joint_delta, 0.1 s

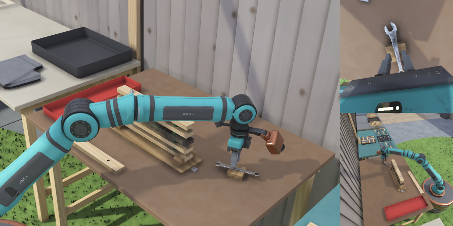R joints 50 39 54 0 87 31, 680 -739 60, 0 0 -100, 99 16 0, 29. Camera -587 -1222 1052, 73 45 -51, 54 -84 3

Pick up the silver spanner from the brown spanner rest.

R500499523499476503500
